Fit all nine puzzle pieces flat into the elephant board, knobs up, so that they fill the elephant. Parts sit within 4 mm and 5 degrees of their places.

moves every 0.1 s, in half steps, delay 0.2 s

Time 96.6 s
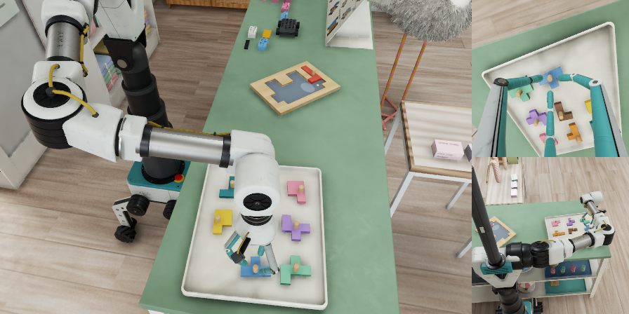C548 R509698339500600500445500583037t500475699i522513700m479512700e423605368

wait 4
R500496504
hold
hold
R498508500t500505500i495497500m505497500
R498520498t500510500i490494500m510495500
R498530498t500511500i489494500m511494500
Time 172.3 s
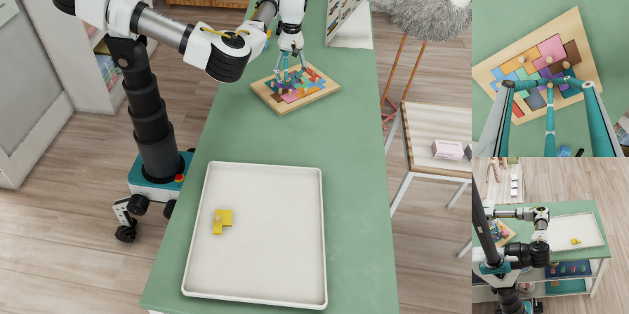C548 R543704514500600499409500542007t500490698i508505698m491505698e494625437

R498498502t500501500i500500501m500500501
Rt500499500i501500500m499500500
Rt500499500i501501500m499501500
Rt500498499i501501499m499501499
Rt500498500i502501500m498501500
R498496502t500489500i509505500m491505500
R498490502t500489501i510506501m490506501
R498476502t500491501i509505501
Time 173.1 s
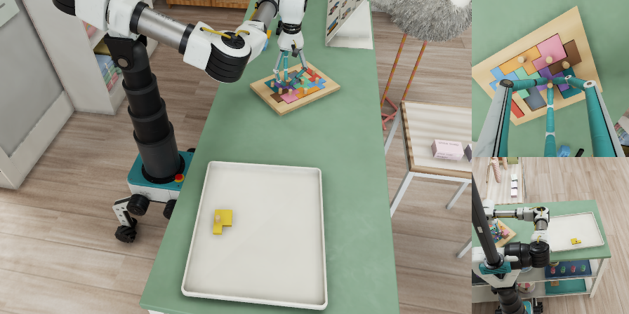C548 R543704514500600499409500542014t500486698i511506698m488507698e494625437

R498458500t500497501
R491434483e504464472
R482418461i501501500
R467422420500498500500
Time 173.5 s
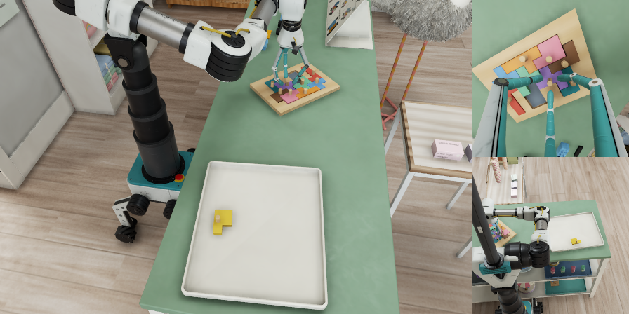C548 R543700514500600500409500542036t500475699i521512699m479512699e494624436

R451438385
R439460356
R433478346
R430490341t500499500
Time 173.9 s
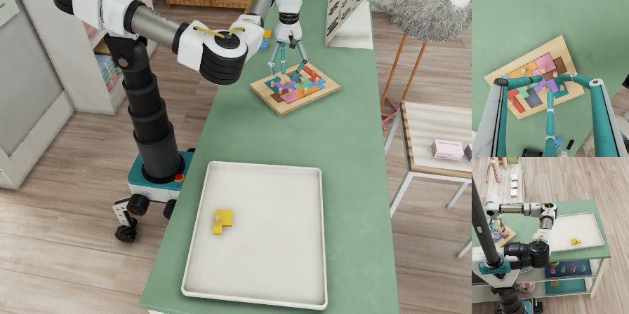C548 R538689501501600500409501542037t500475699i522513699m479512699e492618425

R430494341
R430496339
R430496339
R430498339e371470384
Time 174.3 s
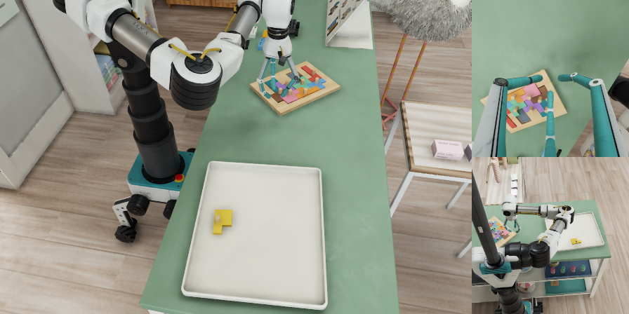C548 R528687476501600500409501541038t500474699i522513699m479512699e479617403

R430498339500498502500
R432498339
R432498339
R432498339
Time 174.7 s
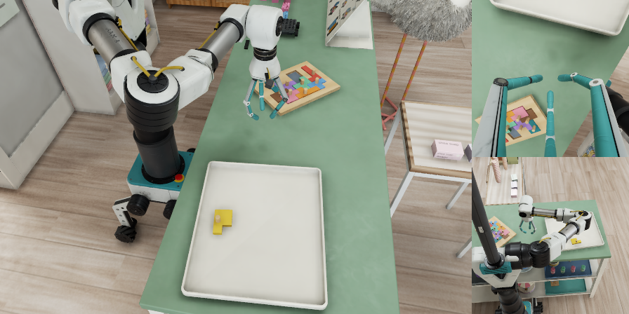C548 R518687451501600500409500541038t500474699i522513699m479512699e460613384

R430496339
R430496339
R430498339
R430500339498498500500
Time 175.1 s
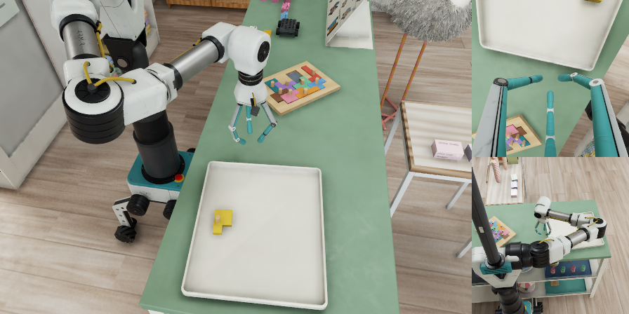C548 R507687426500600500409500541038t500474699i522513699m479512699e437608372

R432502339
R432508339
R432516343
R439528356
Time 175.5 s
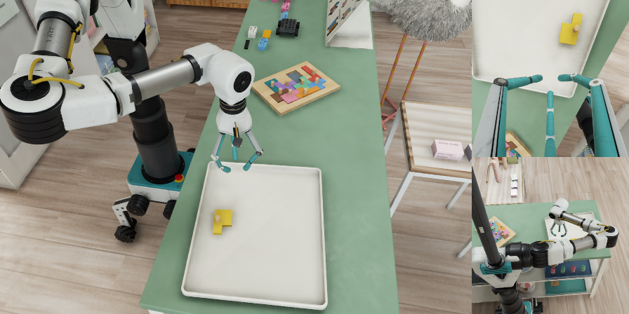C548 R497688401500600500408500540038t500474699i522513699m479512699e415601367

R446540374
R460546409
R474548442
R486534471
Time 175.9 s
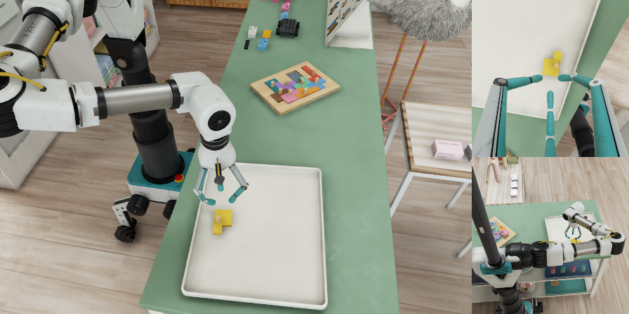C548 R488693379500600500408500540038t500474699i522513699m479512699e401596366

R493520490
hold
hold
hold
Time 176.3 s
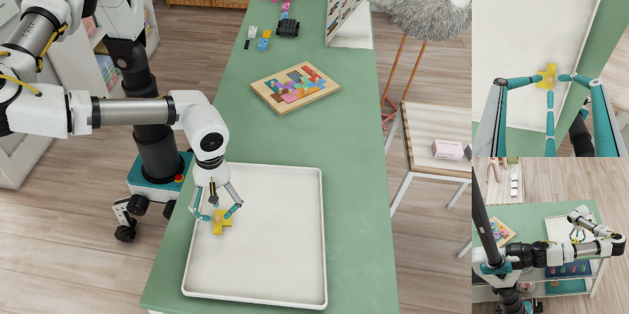C548 R485698373500600500408500540038t500474699i522513699m479512699e398596366

hold
R502510500t500505500i496497500m504498500
R502522498t500510500i491495500m509495500
R502532498t500511500i490494500m509494500
R500530500t500502500i499500500m500499500
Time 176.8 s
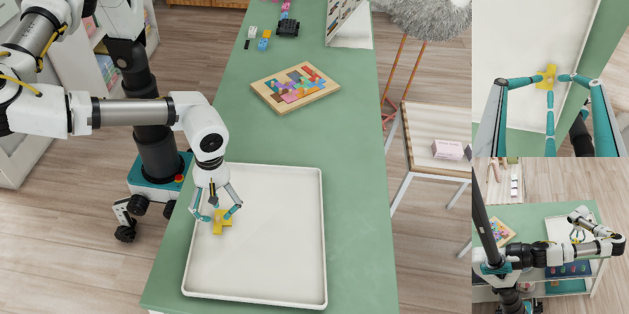C548 R485699373500600500408500540033t500477699i520512699m481511699e398596366

R500520502t500506498i492496497m507496497
Rt500502500i498499500m501500500
Rt500503501m503499501
Rt500501502i499499502m501500502
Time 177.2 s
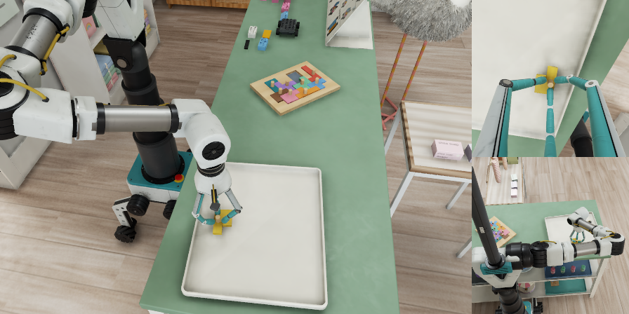C548 R486704373500600500408500540015t500486698i511507698m488506698e400597366

Rt500503499i496497499m504498499
Rt500513495i484491494m515491494
R498490502t500504498i496497498m504497498
R498480502t500509498i489494496m512493496
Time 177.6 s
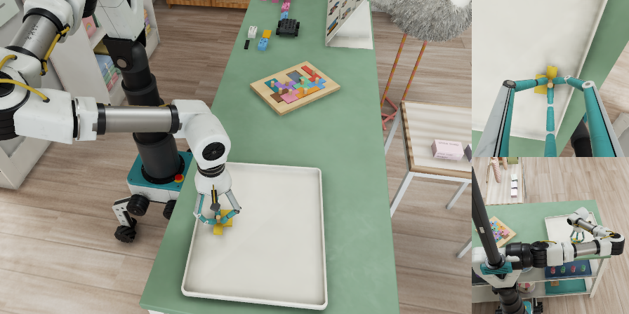C548 R486704373500600500408500540011t500488699i510506699m490506699e400597366

R498462502t500515495i482489492m519489492
R498446502t500517494i479488491m522488491
R500438502t500514495i482489492m518489492
R500442504t500511496i485491494m515491494
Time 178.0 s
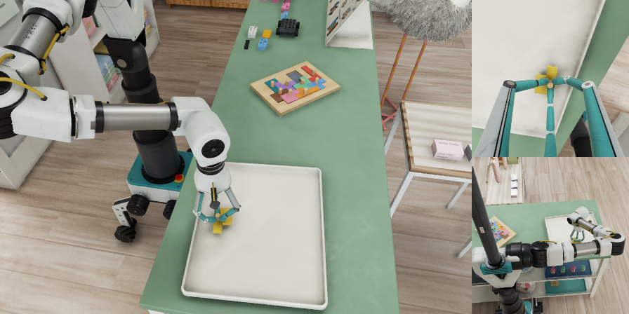C548 R486701373500600500408500540008t500490699i509505699m491506699e400597366

R500458504t500510497i487493495m513492495
Rt500508497i489494495m511493495
Rt500507498i490494496m510494496
Ri491495496m509494496
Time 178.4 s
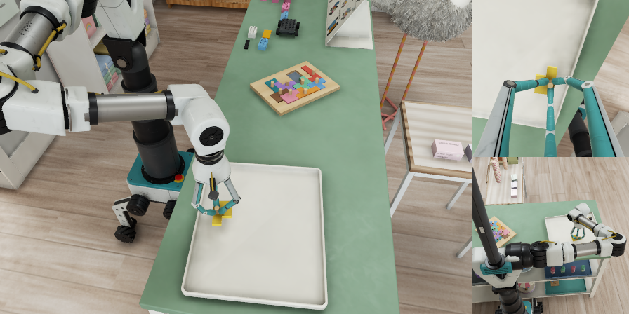C548 R486694373500600500408500540008t500490699i509505699m491506699e398595366

Rt500506498
R498496502i491496497m509495497
Ri492496497
Rm509495496
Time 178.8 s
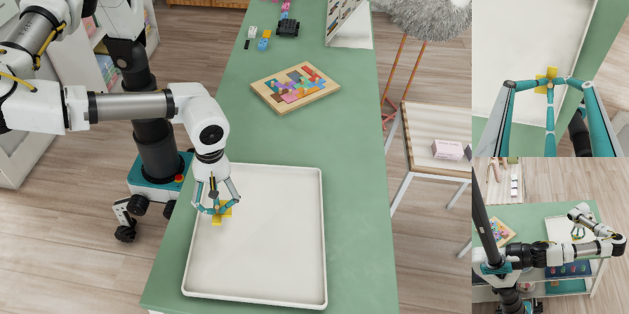C548 R486693373500600500408500540008t500489699i509505699m490506699e398595366

R501492512
R508486527500498500500
R521478553500496500500
R533470584500492500500t500507498i490495496m511494496
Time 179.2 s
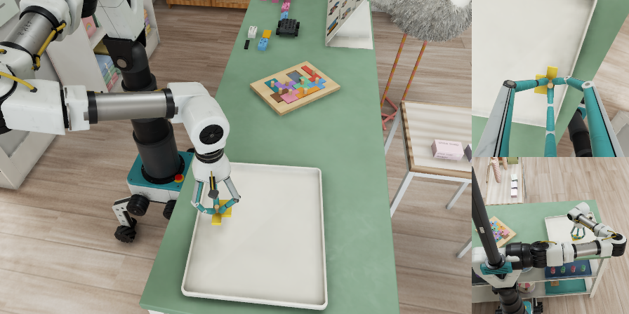C548 R486693373500600500408500540009t500490699i509505699m490506699e397595366

R547466615500488500500t500508498i489494496
R558466640500484500500e580522499
R564474658500482500500
R568482666500480500500t500506498i491495497m509495497
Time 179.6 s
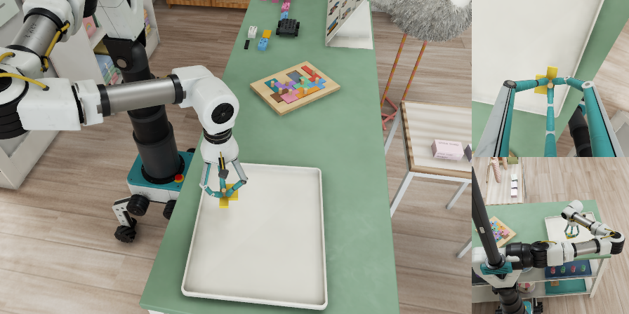C548 R491689385500600500407500536008t500490699i509505699m490506699e402597366

R570488671500480500500t500504498i493497497m507496497
R570492671500480500500t500503499i495497498m506497498
R570496671500480500500t500502499i496498498m505497498
R570496673502480500500t500505499i493496498m508495497e645538549
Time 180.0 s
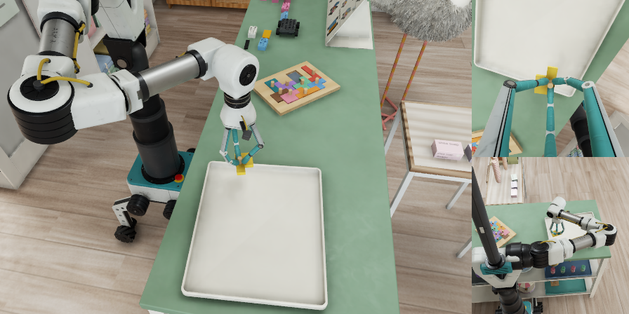C548 R502686410500600500403500526009t500490699i509506699m490506699e419602367

R570496673502478500500t500507498i491495497m510494496e647536561
R570496673500478498500i489495496m511494496e646530571
R570498673500478498500i491495496m510495496e643528583
R570498673500480498500t500505498i493497497m508496497
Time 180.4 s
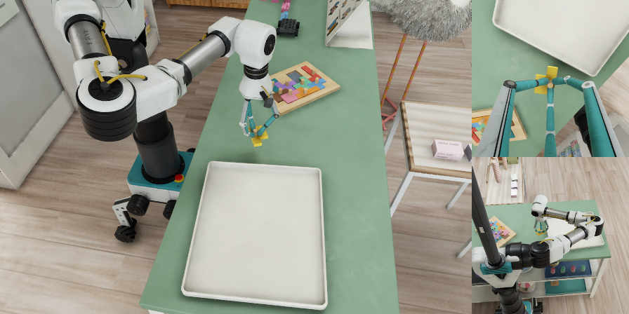C548 R513686436500600500401500515009t500490699i509505699m490506699e443608374

R570496671500480498500t500504499i494497498m507496498
R568498670500480498500t500503499i495498498m506497498
R568498670500480498500t500504499i493497498m507496498
R568496672500480500500i494497498
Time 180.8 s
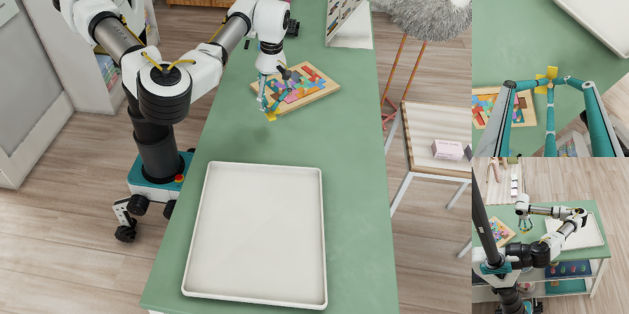C548 R524686462500600500400500504009t500489699i509506699m490506699e465612388

R570496673502480500500t500504499m506497498
R570496673502480498500t500503499i495498498
R570502671500482498500t500502499i496498499m505497498
R568508670500484498500i497499499m504498498
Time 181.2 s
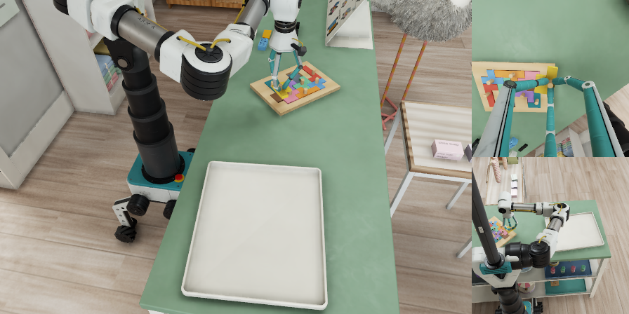C548 R535686488499600500400499493009t500489699i509506699m490506699e484615409

R564520662500488498500t500501499e558500660
R557536646500490498500t500503499i495498498m506497498
R543548613t500506498i491496496m509495496
R526556570t500510497i487493495m514492495
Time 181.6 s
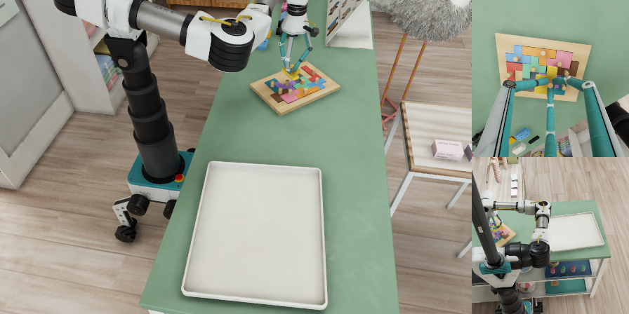C548 R546688514499600500401499485010t500489699i509506699m490506699e496615434

R512552533t500511496i486492494m515491493
R503538510
R500522504t500510497i487493495m514492494
hold
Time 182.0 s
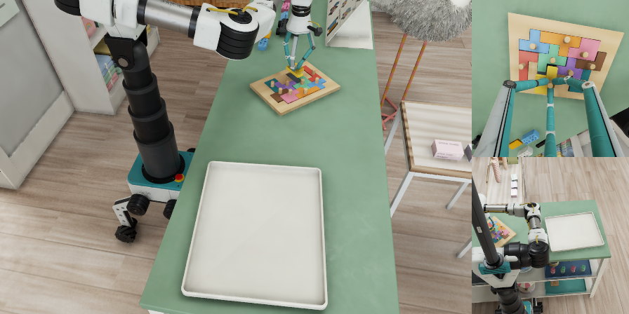C548 R551696525499600499401499483008t500490699i508505699m491506699e499618449

R498506502i486493495m515492494
R498502502
Rt500508497i488494495m513493495
Rt500507498i489495496m511493496
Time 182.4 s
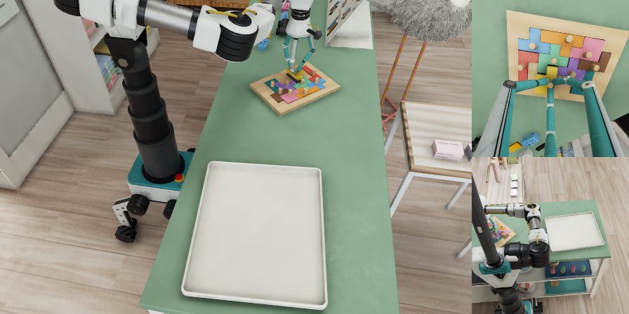C548 R551698525500600500401500483008t500490699i509505699m491506699e498619450

Rt500506498i490495496m510494496
Ri491496496
Rt500506498i492496497m509495496
R498500502t500505499m509495497
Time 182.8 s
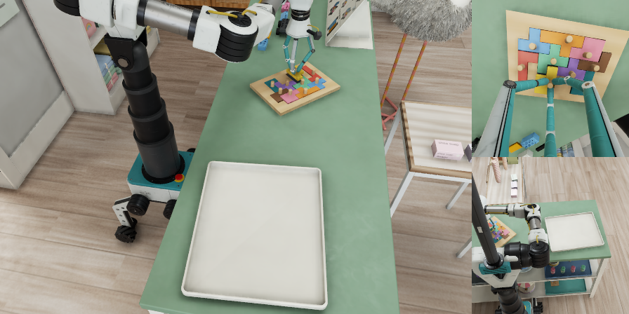C548 R551699525500600500401500483008t500490699i508506699m490506699e498619450

R498504502500502500500t500505498
R500508502t500506498m510495496
R500512502t500505498m509495496
R500514504
